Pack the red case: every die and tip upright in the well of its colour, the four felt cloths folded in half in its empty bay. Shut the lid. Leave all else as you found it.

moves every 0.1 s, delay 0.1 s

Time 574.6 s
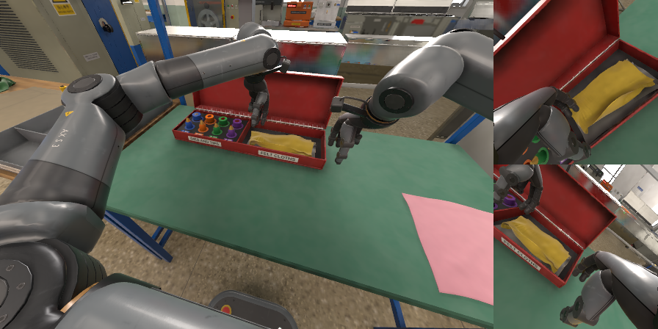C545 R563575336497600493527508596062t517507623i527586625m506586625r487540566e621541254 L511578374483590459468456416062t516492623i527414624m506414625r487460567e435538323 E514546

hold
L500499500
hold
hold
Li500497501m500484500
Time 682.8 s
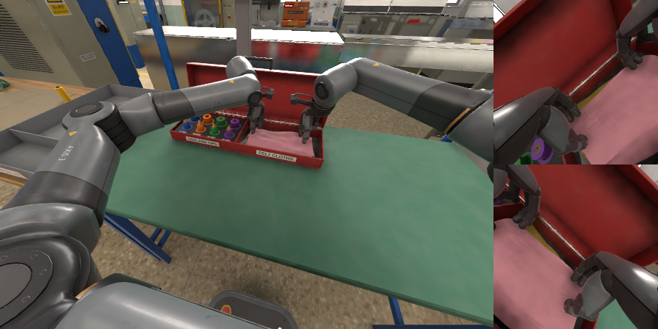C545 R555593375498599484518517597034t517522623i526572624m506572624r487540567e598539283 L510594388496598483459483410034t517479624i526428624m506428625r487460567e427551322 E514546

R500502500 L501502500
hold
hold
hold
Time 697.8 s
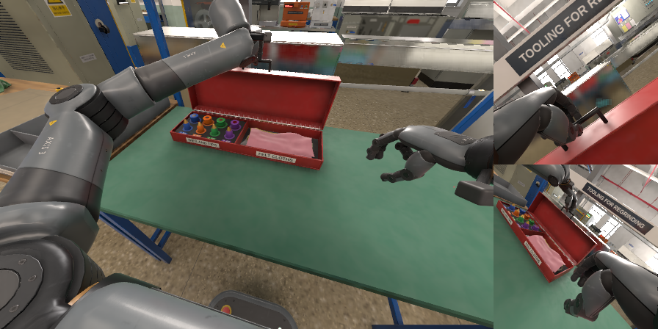C545 R574565311498595531490469594034t517522623i526572624m506572624r487540567e615526193 L511543416516588545473547416005t517459622i525438624m506438624r486458556e426542322 E514546

L497498491
L496498488501500500500
L495498485502500500500
L494499482503500499500e482499492
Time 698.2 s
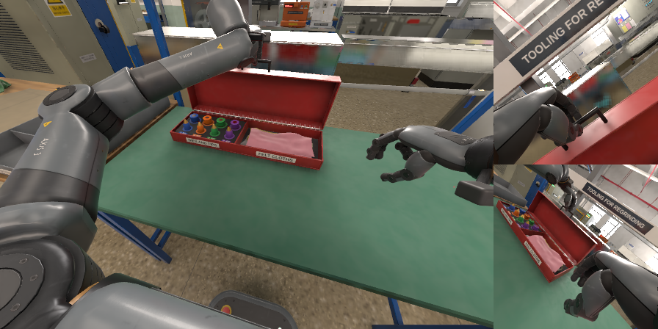C545 R574565311498595531490469594034t517522623i526572624m506572624r487540567e615527193 L509542411516587546473549417005t517459622i525438624m506438624r486458556e422542320 E514546

L493500480
L493501479502500499500
L493502479503499499500
L493503480503499499500
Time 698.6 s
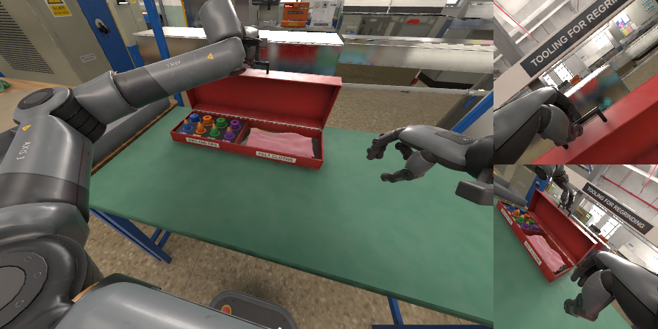C545 R574565312498595531490469594034t517522623i526572624m506572624r487540567e615527194 L507542404518585549474553419005t517459623i525438624m506438624r486458556e415543317 E514546

L493504480502500500500
L493504480502500500500
L493505480502500499500
L493506481502500499500
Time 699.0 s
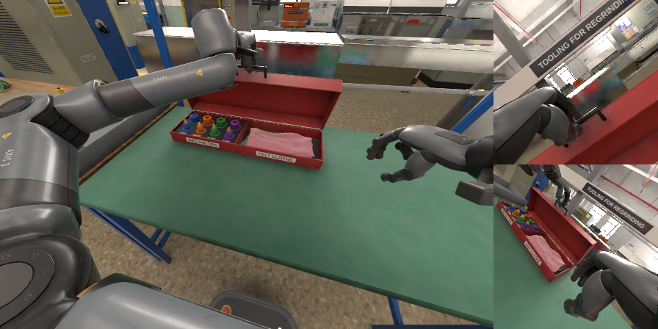C545 R574565312498595531490469594034t517522623i526572624m506572624r487540567e615527194 L504544394519582554475557422005t517460623i525439623m506439624r486458556e408544313 E514546

L493507481502500499500
L493508481502500499500
L493509481503500499500e487499488
L493509482
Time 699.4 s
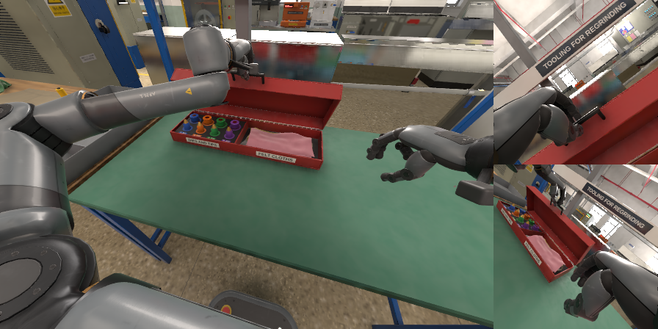C545 R574565312498595531490469594034t517522623i526572624m506572624r487540567e615526194 L501547386520580557475560424005t517460623i525439623m506439624r486458556e402545308 E514546

L493510483502500500500
L494509484503499499500
L495508487t502483493m500508498
L495507490501500500500
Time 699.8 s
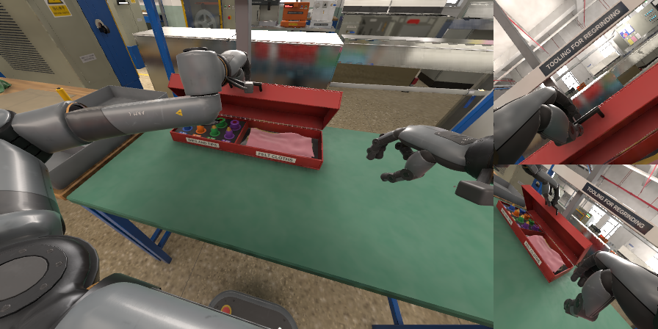C545 R574565312498595531490469594034t517522623i526572624m506572624r487540567e615526194 L499551380521577560476563426004t517460623i525439623m506439624r486458556e397546304 E514546

L496505493501500500500
L497503495
hold
hold
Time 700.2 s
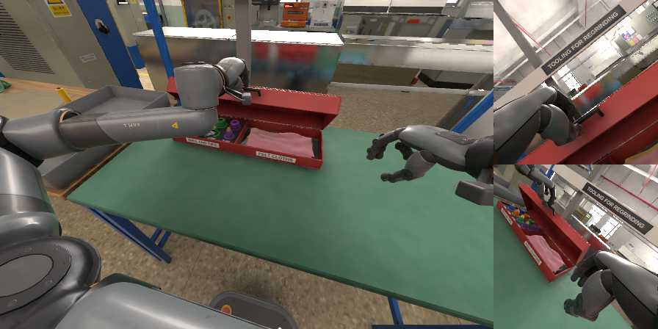C545 R574565311498595531490469594034t517522623i526572624m506572624r487540567e615526194 L498553377521577561477564427004t517460623i525439623m506439625r486458556e396546302 E514546

hold
L499499501
L499499502 B498500500
L500498505 B496500500
L500498507 B494500500
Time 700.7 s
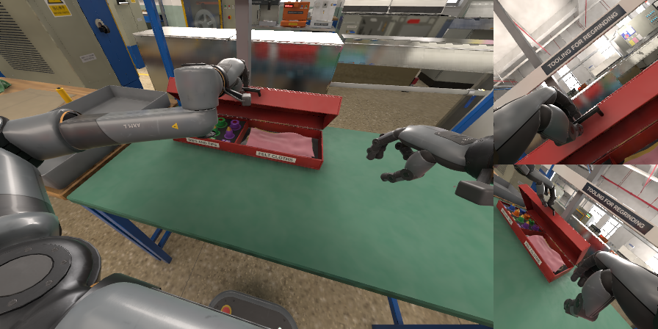C545 R574565311498595531490469594034t517522623i526572624m506572624r487540567e615526193 L498553378521577560476564427003t517459623i525439623m506440625r486458556e396546302 E514546

L500498508 B492500500
L501498510 B490500500
L501498511 B488500500
L502498512 B487500500
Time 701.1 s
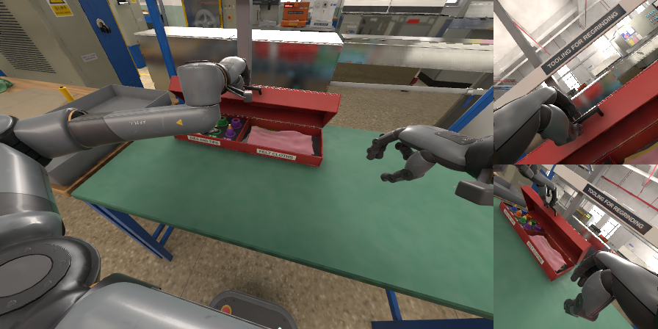C545 R574565311498595531490469594034t517522623i526572624m506572624r487540567e615526193 L499553382521577560476564427003t518459622i525439623m506439625r486458556e398548304 E514546

L502498514 B486500500
L502498515 B485500500
L502498515 B484500500
L502498515 B484500500
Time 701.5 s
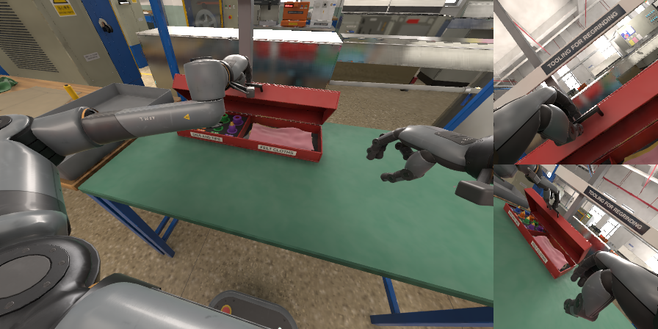C545 R574565311498595531490469594034t517522623i526572624m506572624r487540567e615526193 L501553388521577560476564427003t518459622i525439623m506439625r486458556e401549307 E514546

L502497516i500506499m500508496e506498506 B484500500
L502497516 B484500500
L502497515 B484500500
L502497514 B485500500
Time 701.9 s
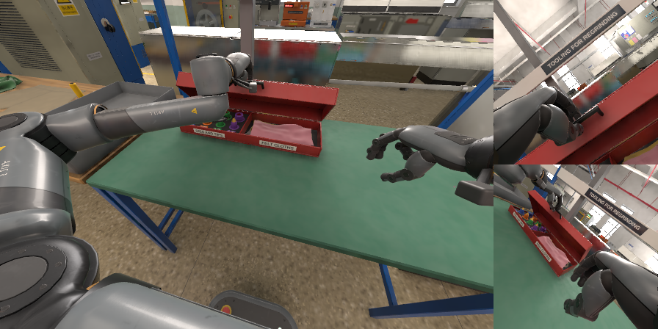C545 R574565311498595531490469594034t517522623i526572624m506572624r487540567e615526194 L503553395521577560476564427003t518459622i525439624m506439625r486458556e404549311 E514546

L502497512 B486500500
L501497511 B488500501
L501496510 B490500501
L501496508 B491500500
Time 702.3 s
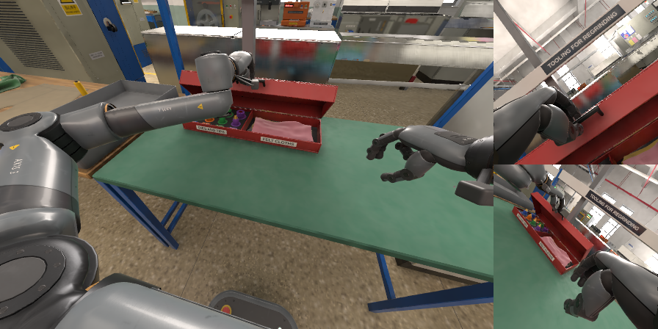C545 R574565311498595531490469594034t517522623i526572624m506572624r487540567e615526194 L504554399521577560476564427003t518459622i525439624m506439625r486458556e407550313 E514546

L500496507 B493500500
L499496504t500485494m500509496 B495500500
L499496502 B497500500
hold
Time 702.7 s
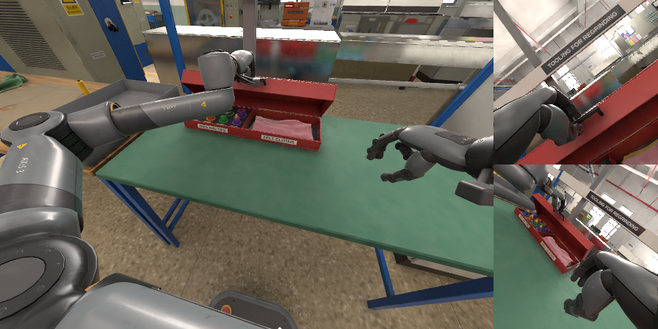C546 R574565311498595531490469594034t517522623i526572624m506572624r487540567e615526193 L504554401521577560476564427003t517459622i525439624m506439625r486458556e408551313 E514546

hold
hold
L499501498
L499503497
L498504495t501484494i500507498m500510496
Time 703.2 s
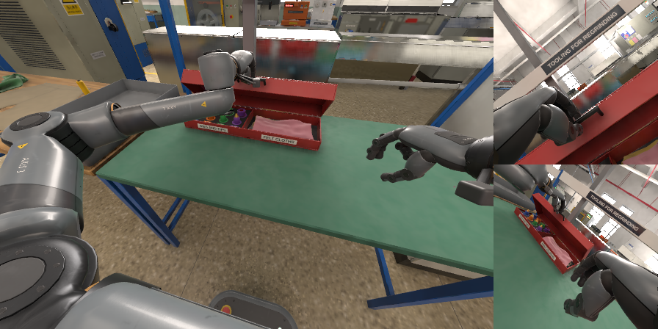C545 R574565311498595531490469594034t517522623i526572624m506572624r487540567e615526193 L505554401521577560476564427003t517458622i525439624m506439625r486458556e408551313 E514546

L497504494
L497505491501500500500
L496506489i499508497m500509496
L496508486502500499500
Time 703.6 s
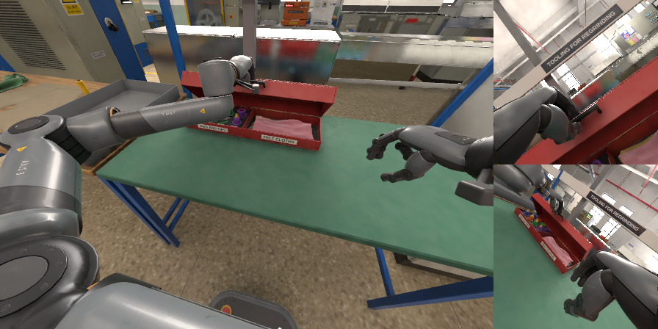C546 R574565311498595531490469594034t517522623i526572624m506572624r487540567e615526193 L504558398521577561476564427000t517455621i525439624m506441624r486458556e406553311 E514546

L496509486
L495510485502500500500
L495511486502500500500
L496512486
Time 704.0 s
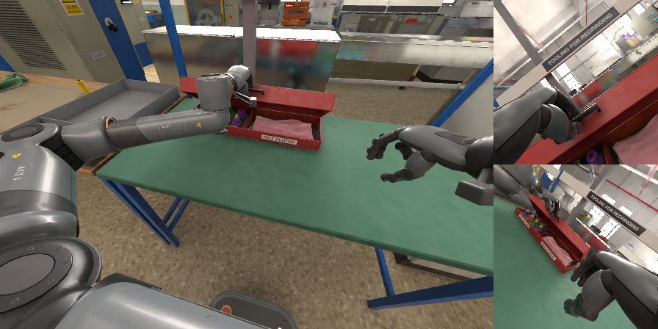C546 R574565311498595531490469594034t517522623i526572624m506572624r487540567e615526193 L502563393521575562477566428000t517455622i525440624m506442624r486458556e402556308 E514546

L496512486502500499500
L496512487e493504493
Re500500500 L496513488502500500500e493503493
L497513488502500500500e495504495
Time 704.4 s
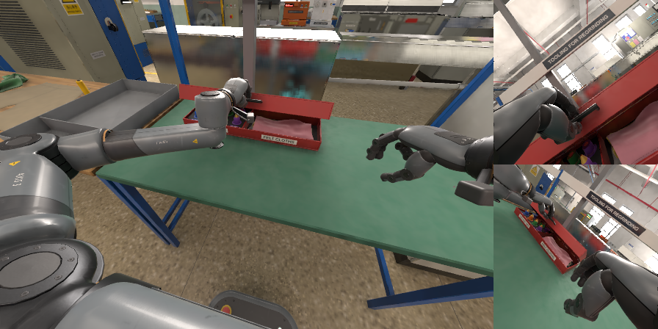C546 R574566311498595531490469594034t517522623i526572624m506572624r487540567e615527193 L500571388522574564478567429000t517455621i525440624m506442624r486458556e400559306 E514546

L497514488
L497514490502501499500
L497514490
L497513491502500500500
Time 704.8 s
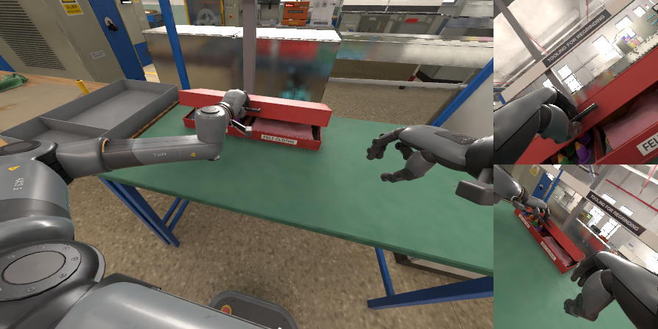C546 R574565311498595531490469594034t517522623i526572624m506572624r487540567e615526193 L499578385523572565478569431000t517454621i525440624m506443624r486458556e398562303 E514546

L498512492
L498509493501500499500
L498507494
L499504495t501490496i499508498
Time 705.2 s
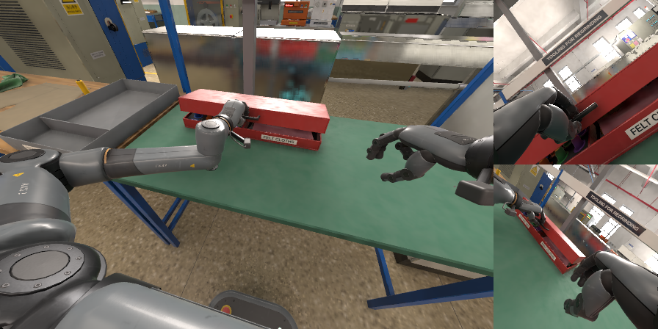C546 R574565311498595531490469594034t517522623i526572624m506572624r487540567e615526193 L499583383523571566478570432000t517454621i525440624m506443624r486458556e397565302 E514546

L499502495501500500500
hold
hold
Li499509497m500508497
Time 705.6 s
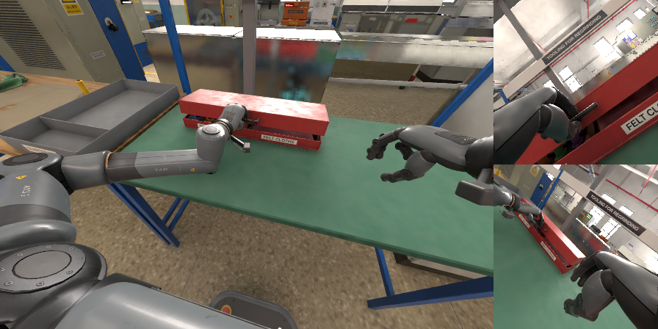C546 R574565311498595531490469594034t517522623i526572624m506572624r487540567e615526193 L499585383523571566478570432000t517454621i525440624m506443624r486458556e397566302 E514546

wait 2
L500498497
L500499497
L500501497500500500500
L500502497
L499503497
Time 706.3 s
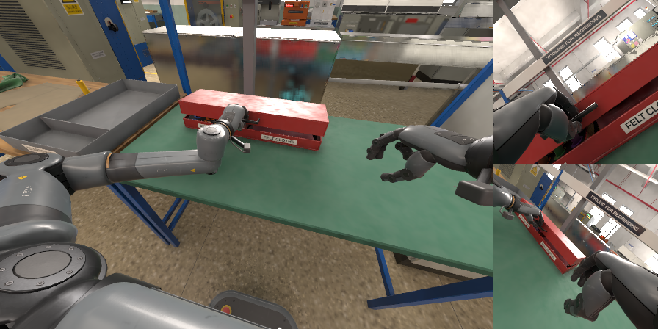C546 R574565311498595531490469594034t517522623i526572624m506572624r487540567e615526193 L499586383523571566479570432000t517454621i525441624m506444624r486458556e397566302 E514546

L500504497499500500500
L500504497
L500504497
L500504497500501501500e499496500
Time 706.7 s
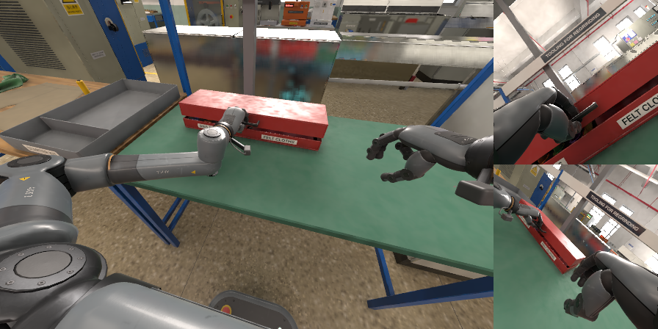C546 R574565311498595531490469594034t517522623i526572624m506572624r487540567e615526193 L499588382522572566479569431000t517454621i525441624m506444624r486458556e397568302 E514546

L500504497e499496500
L500502498499500500500
L500503497
L500503497
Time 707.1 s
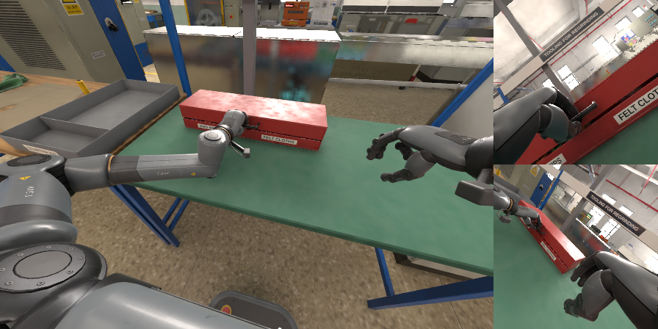C546 R574565311498595531490469594034t517522623i526572624m506572624r487540567e615527193 L499590382522573565478568430000t517454621i525441624m506445624r486458556e397567302 E514546

L500503498
L500502498
L500501498
L500502498i499509497
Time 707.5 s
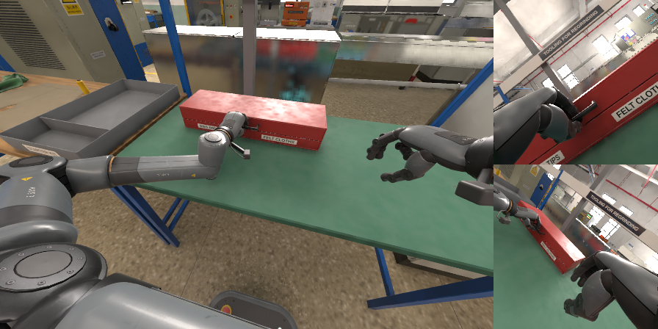C545 R574565311498595531490469594034t517522623i526572624m506572624r487540567e615527193 L499592382522573565478568430000t517453621i525441624m506445624r486458556e397568302 E514546

L500502498
L500503497
L500503497
L500504498t502489495
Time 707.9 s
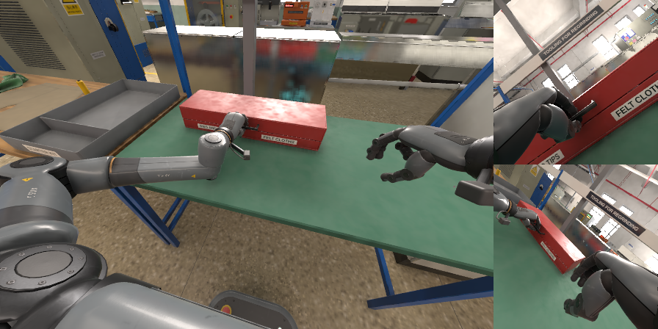C545 R574565311498595531490469594034t517522623i526572624m506572624r487540567e615527193 L498592382522573565478569431000t517452621i525441624m506445624r486458556e397568302 E514546

L500504498
hold
Lm500506497
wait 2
Lt501495498i500505498m500503498
L500501498t500501500i500501500m500501500
Li500499500m500499500
L500500498t500502500i500499500m500499500
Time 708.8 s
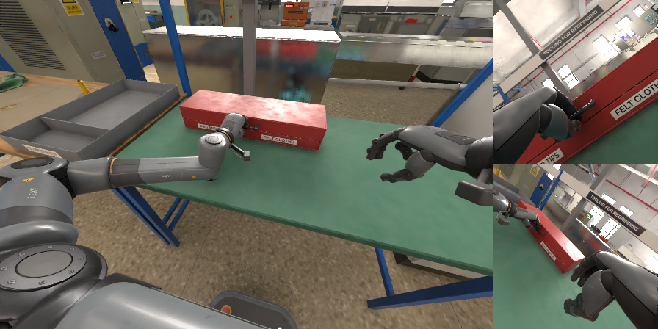C545 R574565311498595531490469594034t517522623i526572624m506572624r487540567e615527194 L498592382522573565478568430000t517452621i525439624m506444624r486458556e397568302 E514546

Lt500502500i500499500m500498500
L500499499t500503500i500499499m500498499
Lt499514502i501492500m500491500r500501504
Lt499518503i501488500m500487500r500502506
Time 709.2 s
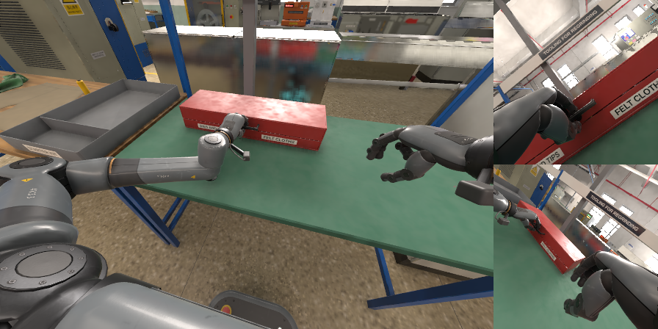C545 R574565311498595531490469594034t517522623i526572624m506572624r487540567e615527194 L498592382522573565478568430002t517456621i525435624m506440624r487458557e397568302 E514546

L500498499t500517502m500488500r500502508
L500497500t500511501i500497500m500496500
L500496500i500503500r500500504
L500495500i499506500
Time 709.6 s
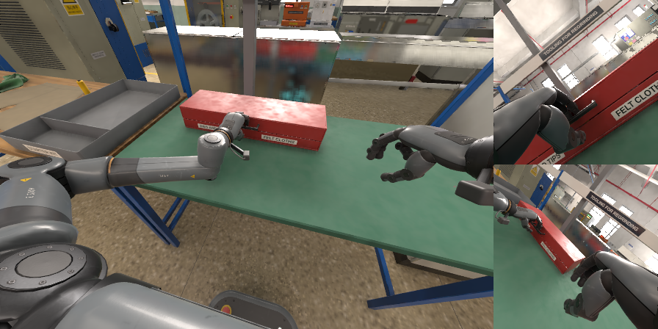C545 R574565312498595531490469594034t517522623i526572624m506572624r487540567e615527194 L498591381522573565478568430028t517473623i526427625m506430624r487460565e397568302 E514546

L500494500t500502500m500501500
L500493499r500500501
L499491497
L499490496
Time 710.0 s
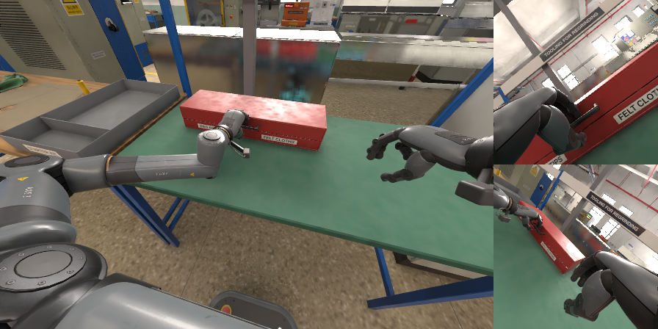C545 R574565311498595531490469594034t517522623i526572624m506572624r487540567e615527194 L498588381522573565478568430027t517475623i525431625m506431624r487460567e397566302 E514546

L498489494
L498489492
L497489490
L497489490
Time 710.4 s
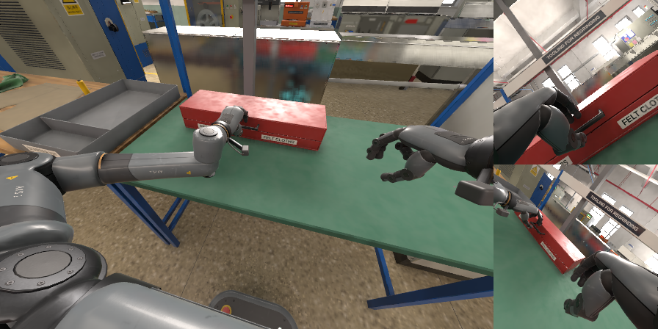C545 R574565312498595531490469594034t517522623i526572624m506572624r487540567e615527194 L497583377522573565478568430027t517475623i525431625m506431624r487460567e395563300 E514546

L498490491
L498491493
hold
hold
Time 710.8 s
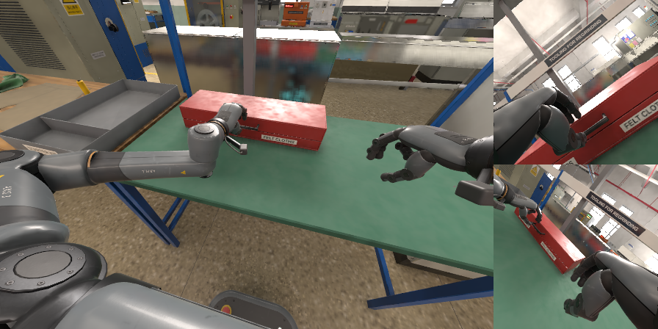C545 R574565312498595531490469594034t517522623i526572624m506572624r487540567e615527194 L496580375522573565478568430027t517475623i525431625m506431624r487460567e393561299 E514546

L500500500
hold
Lt500504500i500496500m500496500
L498496499499500501500t500510500i501490500m500491500
L496492498497501501500t500515500i501486500m500486500
L492486497496501501500t500517500i502483500m500483500e494480495
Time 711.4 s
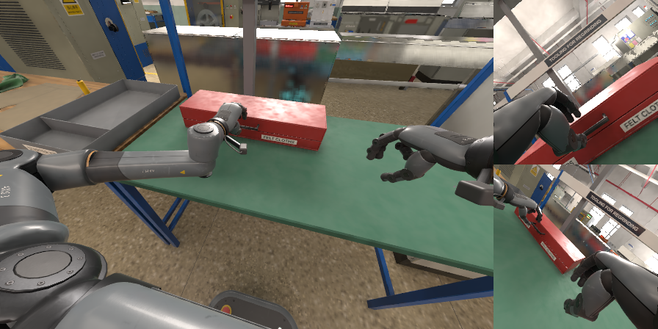C545 R574565311498595531490469594034t517522623i526572624m506572624r487540567e615527194 L496579375522574564477567430039t517481623i526425625m506425624r487460567e393559298 E514546

L489480495494500502500t500513500e491473491
L486474493492500503500e491468487
L483470492491501503500e490465481
L481470492491501503500i500499500e490463477
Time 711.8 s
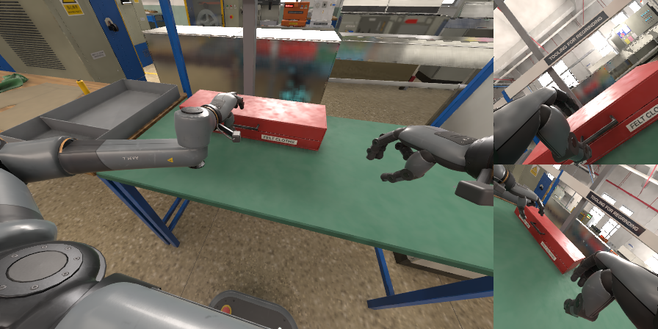C545 R574565311498595531490469594034t517522623i526572624m506572624r487540567e615527194 L490571372520581556475559424068t516496623i527411625m506411624r487460567e389546293 E514546

L480471491490501503500e492467476
L480473491489501503500
L480476490488501504500
L480477490488502504500
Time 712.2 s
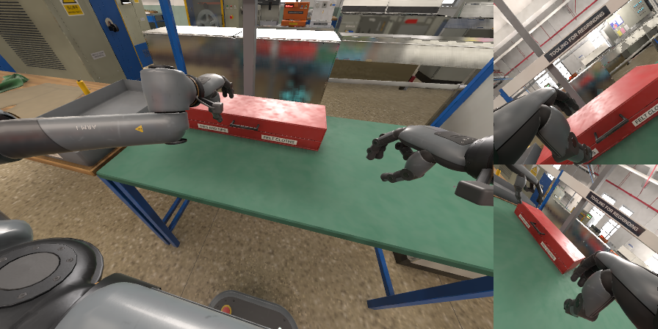C545 R574565312498595531490469594034t517522623i526572624m506572624r487540567e615527194 L482560368516589543471546416070t516497623i527410625m506410624r487460567e386534283 E514546

L479477490488502504500
L481480491490501503500
L484483493491501503500
L488488495493501502500
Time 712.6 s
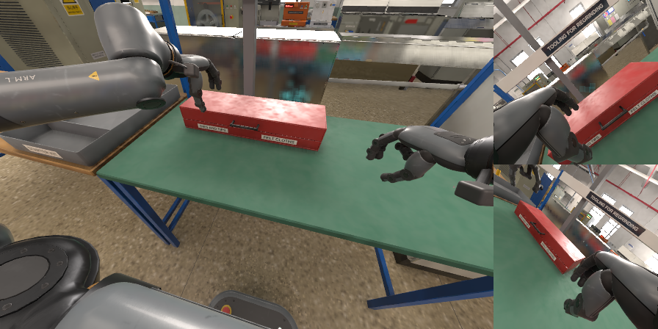C545 R574565312498595531490469594034t517522623i526572624m506572624r487540567e615527194 L472550364511596527466529411070t516497623i527410625m506410624r487460567e385528277 E514546

L491492496495500502500
L495496497497500501500
L498497499
hold
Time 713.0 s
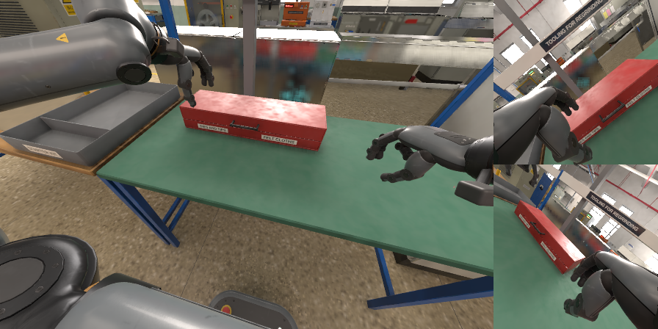C545 R574565312498595531490469594034t517522623i526572624m506572624r487540567e615527194 L470547363510597522465524410070t516497623i527410625m506410624r487460567e385528276 E514546

hold
L500500500
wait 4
L500501500
hold
hold
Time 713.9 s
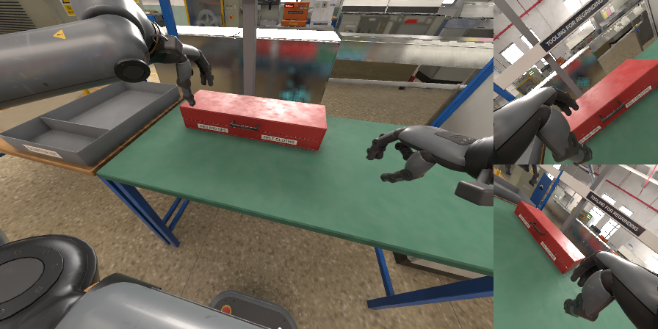C545 R574565312498595531490469594034t517522623i526572624m506572624r487540567e615527194 L470548363510597522465524410070t516497623i527410625m506410624r487460567e385528276 E514546

hold
hold
hold
hold
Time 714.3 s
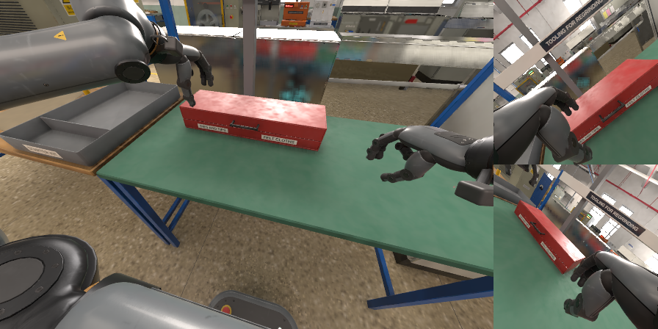C545 R574565312498595531490469594034t517522623i526572624m506572624r487540567e615527194 L470548363510597522465524410070t516497623i527410625m506410624r487460567e385528276 E514546

hold
hold
hold
hold
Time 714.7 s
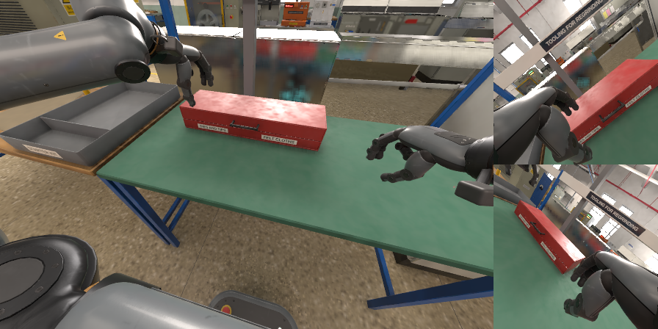C545 R574565312498595531490469594034t517522623i526572624m506572624r487540567e615527194 L470548363510597522465524410070t516497623i527410625m506410624r487460567e385528276 E514546

done
